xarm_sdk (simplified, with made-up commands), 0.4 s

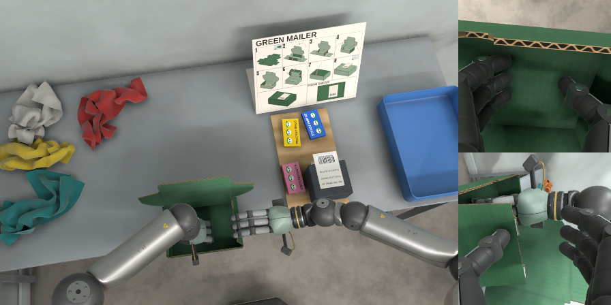R 498 44 173, 2 97 -26, 1 26 97, 56, tips 0 -37 145, 23 36 147, 0 36 147, -23 36 147. L 518 184 20, 0 0 -100, 3 100 0, 52, tips 0 35 145, 23 -33 147, 0 -34 146, -23 -34 146. Base. Camera 349 106 1302, 31 -6 -95, -17 -99 0
right.set_servo_cartesian([498.3, 43.8, 172.9, 105.1, -0.2, 178.5])
right.set_gripper_position(377)
right.move_thumb(0.0, -37.5, 145.0)
right.move_index(23.0, 36.3, 146.8)
right.move_middle(0.0, 36.1, 146.6)
right.move_ring(-23.0, 35.8, 146.7)
left.set_servo_cartesian([517.5, 184.5, 20.4, -179.8, 0.0, 178.4])
left.set_gripper_position(350)
left.move_thumb(0.0, 35.5, 145.0)
left.move_index(23.0, -33.4, 146.5)
left.move_middle(0.0, -34.1, 146.4)
left.move_ring(-23.0, -33.9, 146.4)
base.move(0.0, 0.0, 0.0)

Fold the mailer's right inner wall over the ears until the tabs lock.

right.set_servo_cartesian([500.3, 52.3, 172.8, 104.4, 0.0, 178.0])
right.set_gripper_position(367)
right.move_thumb(0.0, -36.6, 144.9)
right.move_index(23.0, 36.1, 147.1)
right.move_middle(0.0, 36.4, 147.1)
right.move_ring(-23.0, 36.2, 146.9)
left.set_servo_cartesian([515.5, 184.9, 8.4, -179.9, -0.2, 178.6])
left.set_gripper_position(374)
left.move_thumb(0.0, 35.3, 145.0)
left.move_index(23.0, -38.6, 147.7)
left.move_middle(0.0, -38.8, 147.3)
left.move_ring(-23.0, -38.9, 147.4)
base.move(0.1, -0.2, 0.0)
